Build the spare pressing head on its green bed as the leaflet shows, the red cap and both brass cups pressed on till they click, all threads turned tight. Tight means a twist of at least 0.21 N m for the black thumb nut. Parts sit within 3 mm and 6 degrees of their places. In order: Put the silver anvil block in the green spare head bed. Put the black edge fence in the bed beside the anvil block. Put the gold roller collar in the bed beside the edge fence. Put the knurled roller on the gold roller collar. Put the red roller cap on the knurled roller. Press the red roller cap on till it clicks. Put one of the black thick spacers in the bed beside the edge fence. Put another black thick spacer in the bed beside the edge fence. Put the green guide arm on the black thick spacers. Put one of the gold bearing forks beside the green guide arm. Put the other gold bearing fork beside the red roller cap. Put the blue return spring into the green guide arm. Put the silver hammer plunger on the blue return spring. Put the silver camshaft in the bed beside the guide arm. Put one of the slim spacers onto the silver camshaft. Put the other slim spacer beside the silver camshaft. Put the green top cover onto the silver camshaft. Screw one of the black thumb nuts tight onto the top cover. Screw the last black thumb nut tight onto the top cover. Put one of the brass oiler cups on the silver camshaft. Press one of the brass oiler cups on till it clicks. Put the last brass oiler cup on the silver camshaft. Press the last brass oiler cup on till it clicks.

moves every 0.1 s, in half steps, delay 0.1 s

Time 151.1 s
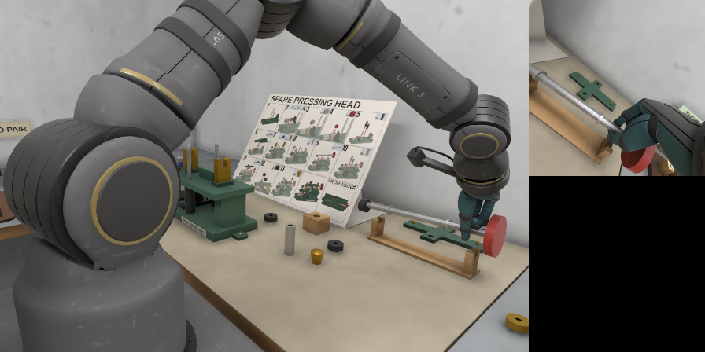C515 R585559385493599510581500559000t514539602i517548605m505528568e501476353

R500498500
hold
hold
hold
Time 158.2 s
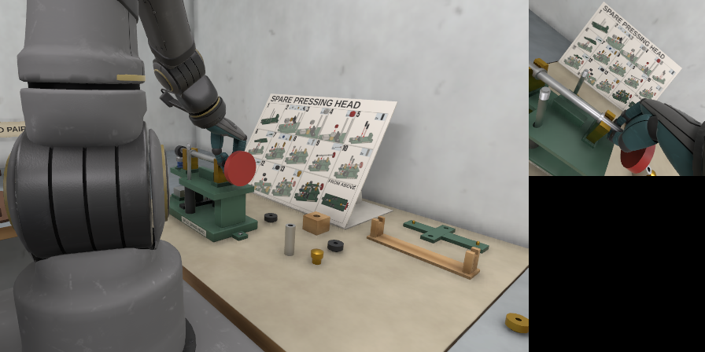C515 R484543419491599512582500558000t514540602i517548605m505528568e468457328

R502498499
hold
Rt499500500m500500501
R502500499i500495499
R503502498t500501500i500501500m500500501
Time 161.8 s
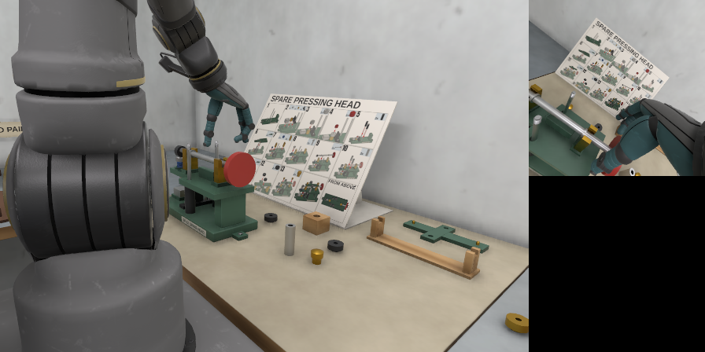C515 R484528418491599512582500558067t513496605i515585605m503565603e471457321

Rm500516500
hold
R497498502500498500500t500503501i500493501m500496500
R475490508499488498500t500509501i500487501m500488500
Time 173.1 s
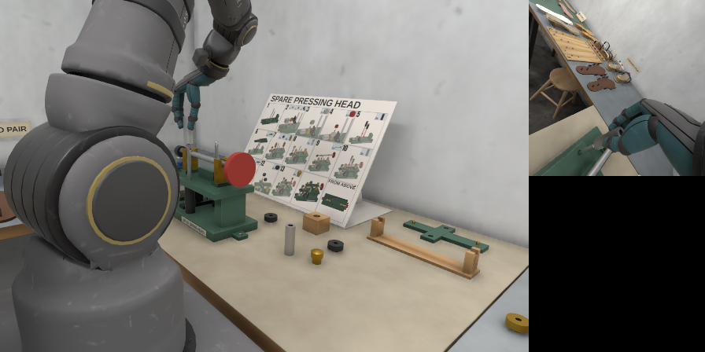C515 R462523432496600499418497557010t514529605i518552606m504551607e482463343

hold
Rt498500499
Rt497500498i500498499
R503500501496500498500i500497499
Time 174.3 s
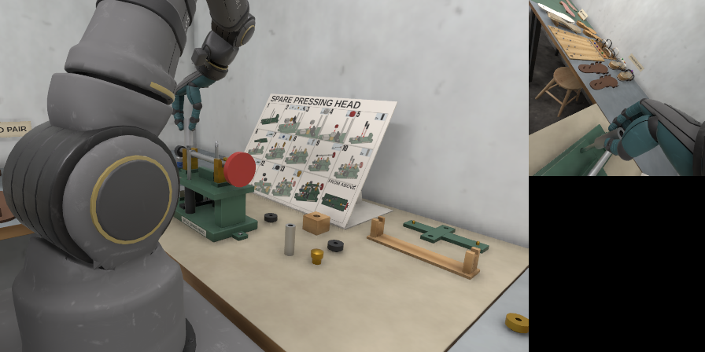C515 R462524433498600495418502557011t512528603i518551605m504552608e482464345

hold
R500498496
R501498495
R504498495
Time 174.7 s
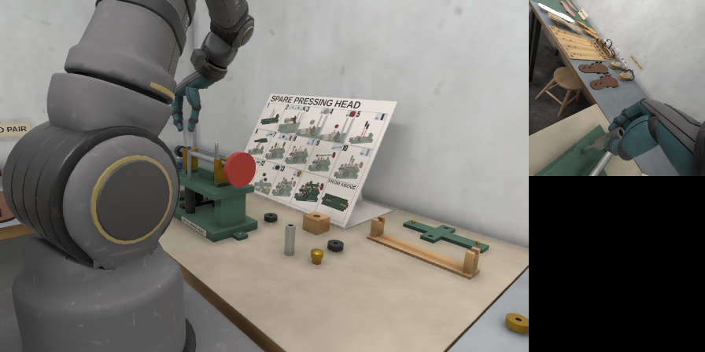C515 R462524432498600495418502557011t512528603i518551605m504552608e482464345

hold
R506498499
R505498501
hold
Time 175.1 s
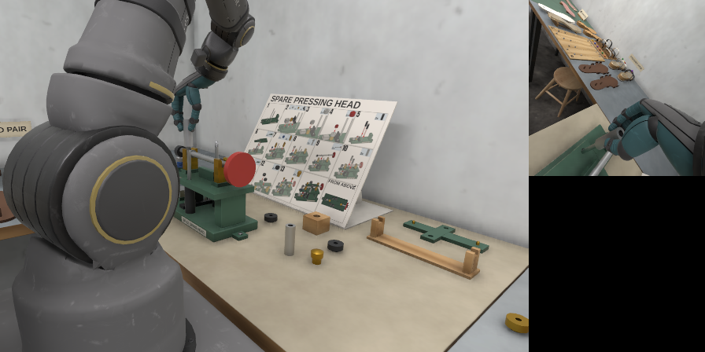C515 R462524432498600495418501557011t512528603i518551605m504552608e482463345

R501498502
hold
R500500500
R501502497
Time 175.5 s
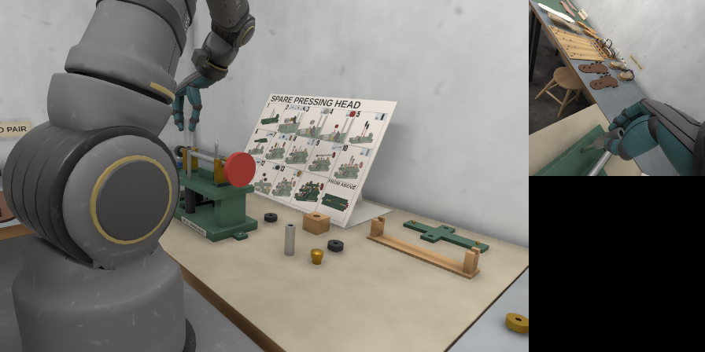C515 R462524433498600495418501557011t512528603i518551605m504552608e482464345

hold
R502502496
hold
hold
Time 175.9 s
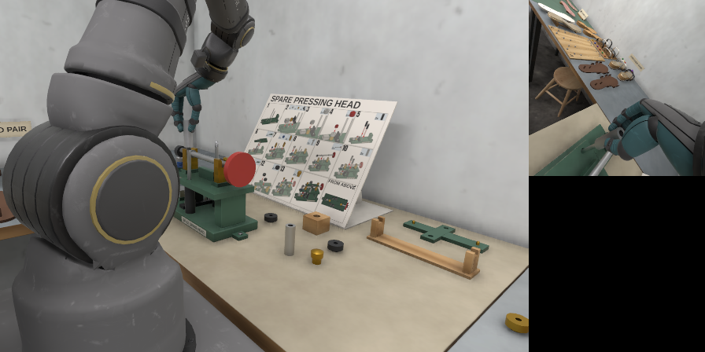C515 R462525432498600495418501557011t512528603i518551605m504552608e482464345

hold
R502498499
R501496497502500499500
R501494497504500500500
R502498496
R505502497
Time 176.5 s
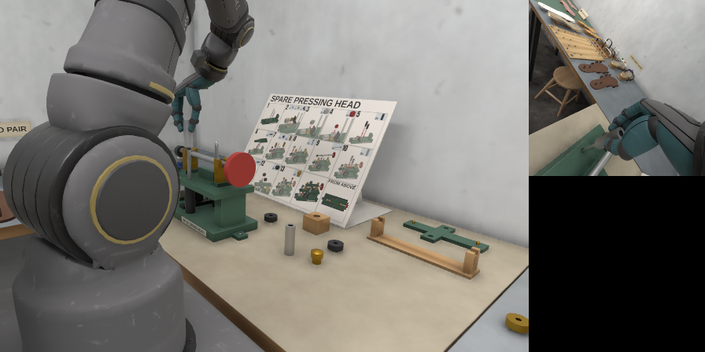C515 R462524432499600496418501557011t512528603i518551605m504552608e482463344

R504504500
R504504502
R501502502
R498502501
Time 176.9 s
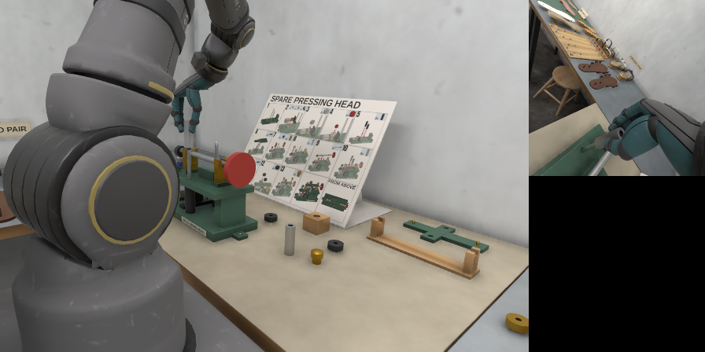C515 R462525432499600497418500557011t512528603i518551605m504552608e482463344

R496500498
R497500495
hold
R504498495
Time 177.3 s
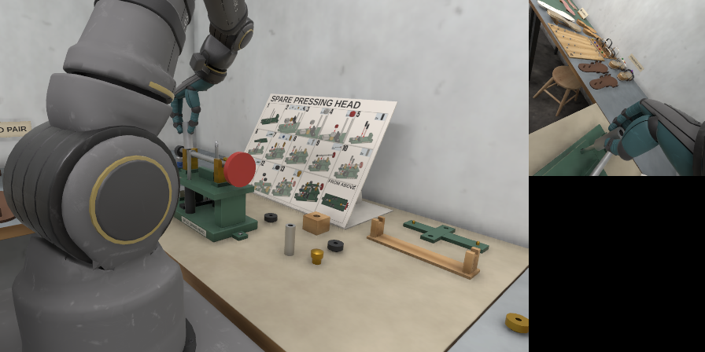C515 R461525432499600497418501557011t512528603i518551605m504552608e482463344

hold
R507500496
R506500499
R507500500
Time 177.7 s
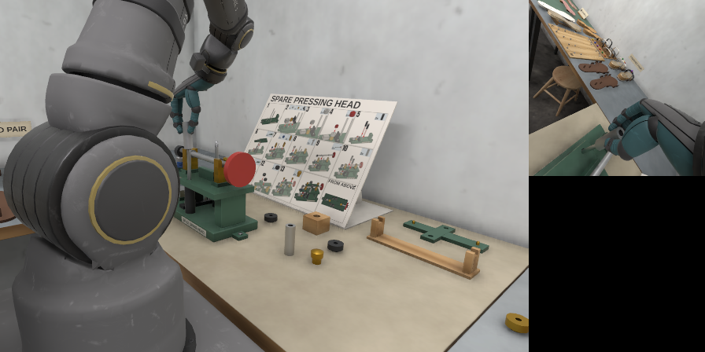C515 R462525432499600497418500557011t512528603i518551605m504552608e482463344

R504498502
R502498503
R499498503
R498498501
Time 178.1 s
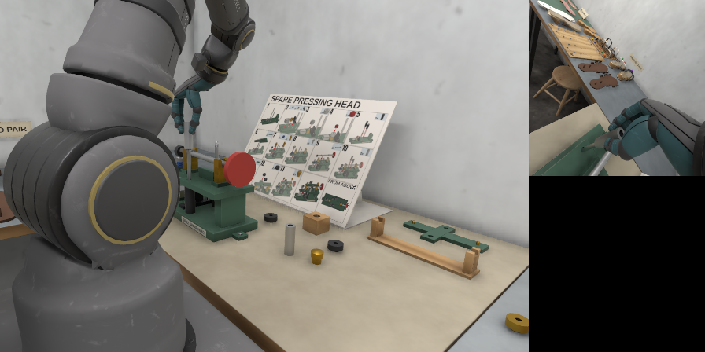C515 R462525432499600497418500557011t512528603i518551605m504552608e482463344

R499500498
R501500495
hold
hold
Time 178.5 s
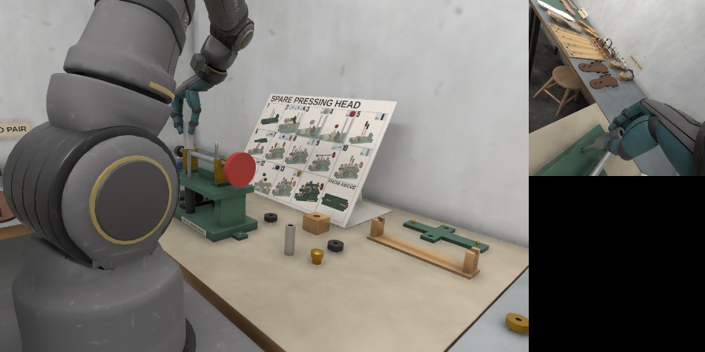C515 R462525432499600497418501557011t512528603i518551605m504552608e482463344

hold
hold
R503502498503500501500
R503506498
R503508498504500502500
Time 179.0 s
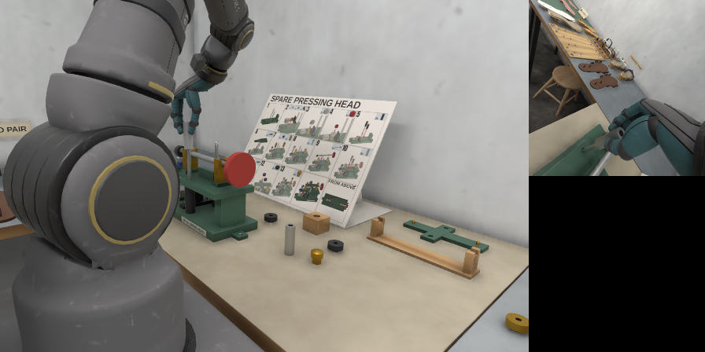C515 R462526432499600498418500557011t512528603i518551605m504552608e482463344

R503510498504500502500
R503514498504500502500
R502516499504500502500
R501516497i500499501
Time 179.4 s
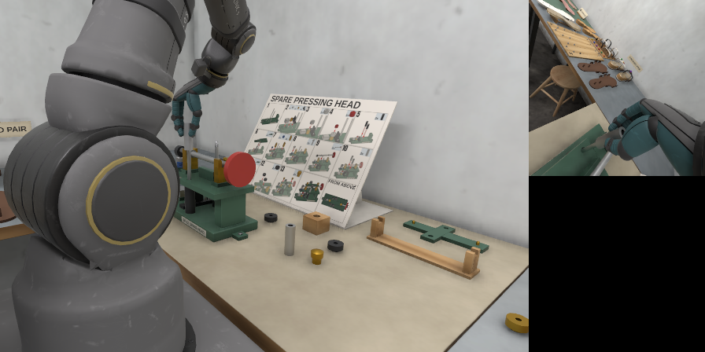C515 R462527432497600500418498557011t512528603i518551605m504552608e482463343

R502514499503500501500i499499501
R502494499500500500500
hold
hold
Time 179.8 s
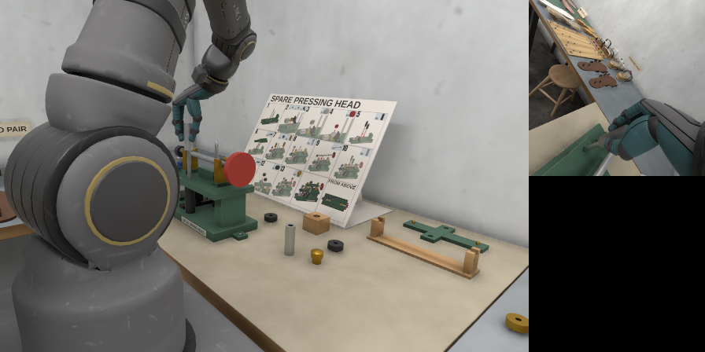C515 R462529432497600502418496557011t512528603i517551606m504552608e482463343

R502498499
hold
hold
R502498499505500501500
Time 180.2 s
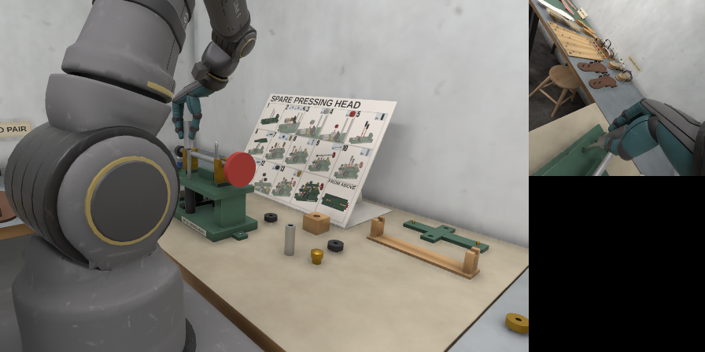C515 R462528432497600501418497557011t512528603i517551606m504552608e482463343

R502498496508500502500
R502498496511500503500
R501500495511500503500
R502500496511500503500
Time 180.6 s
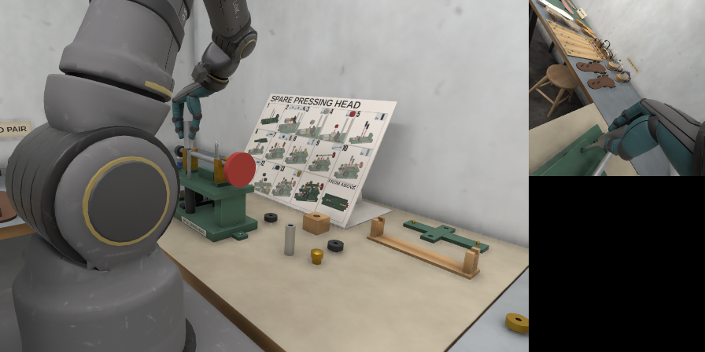C515 R462528432496600505418494557011t512528603i517551606m504552608e482462342

R502498496508500502500
hold
R502500499
hold
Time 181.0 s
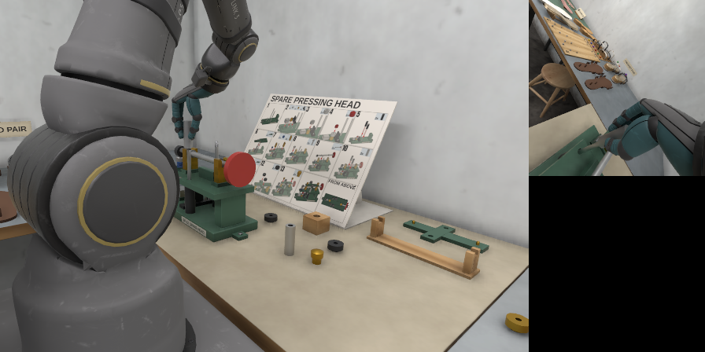C515 R462528432495599511418490557011t512528603i517551606m504552608e481461340

hold
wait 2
R502500499
R502504499
R502508499
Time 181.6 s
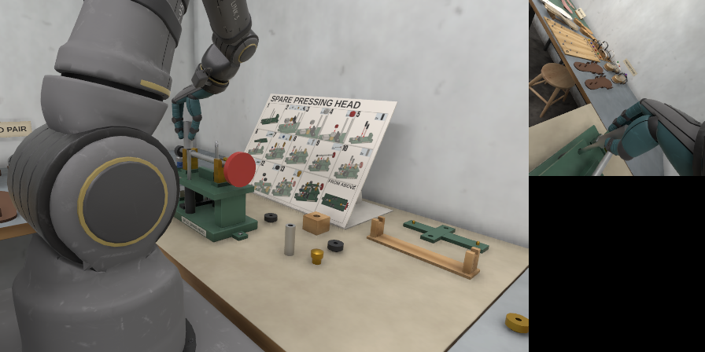C515 R462528432495599511418490557011t512528603i517551606m504552608e481461340

R502510499
R500510500
R500512500
R502512499
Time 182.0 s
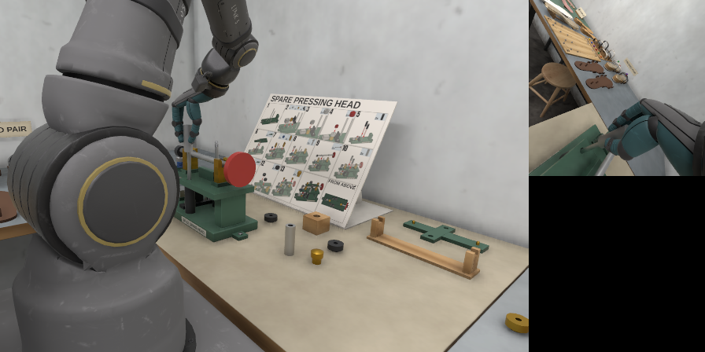C515 R462530432495599510418490557011t512528603i517551606m504552608e482462340

R503512501
hold
hold
R500500500
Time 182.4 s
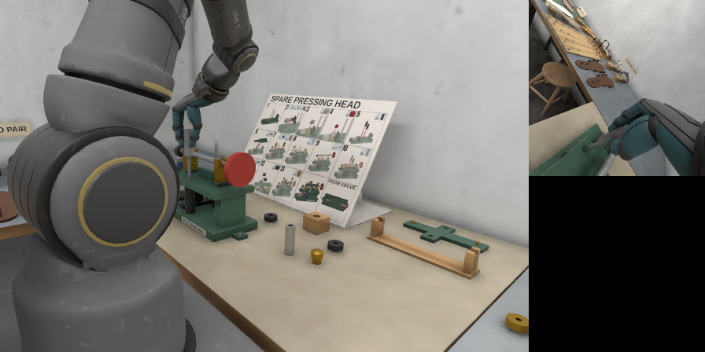C515 R462532432495599510418490557011t512528603i517551606m504552608e482462341

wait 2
R500518500
R500536500503500501500
R500556500
R501560502
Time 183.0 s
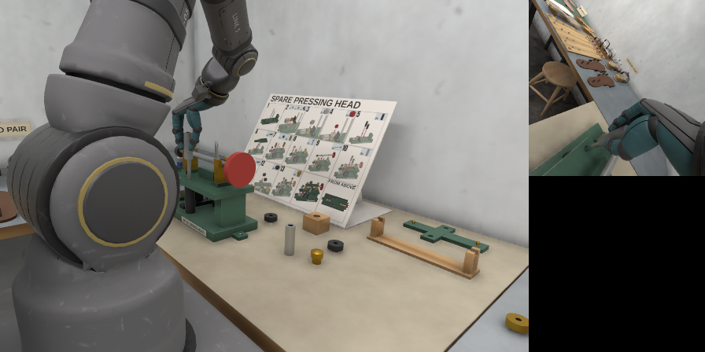C515 R462536432494599511418489557011t512528603i517551606m504551608e484463342

R501554502i501500499
R501540502i502501498
R500522500i503503498
Ri501501499
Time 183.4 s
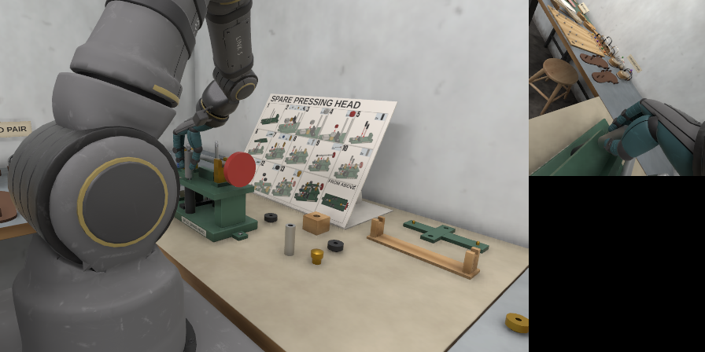C515 R462544432494599512418489557011t512527603i518551605m504551607e486465345

Ri499500501
hold
hold
Rt499506498m500496498
